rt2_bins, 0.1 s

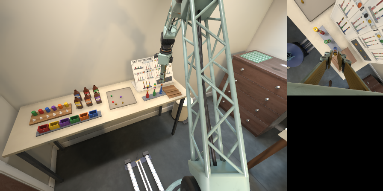R 841 -323 175, 0 0 -100, 71 -71 0, 23. Camera 57 178 803, 69 -28 -67, -38 -92 0

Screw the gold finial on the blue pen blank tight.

0 128 128 128 128 128 160 222
